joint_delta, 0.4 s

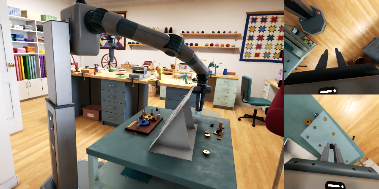R joints 65 53 -93 55 -89 63 -60, 634 -583 64, 0 -1 -100, 89 -45 0, 17. L joints 117 56 -124 134 -87 72 -118, 440 278 339, 0 0 -100, 21 98 0, 31. Torso joints 926. Base. Camera -433 -1224 442, 63 74 -24, 77 -64 4

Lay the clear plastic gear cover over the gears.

R578547489709451575817483 B500500500
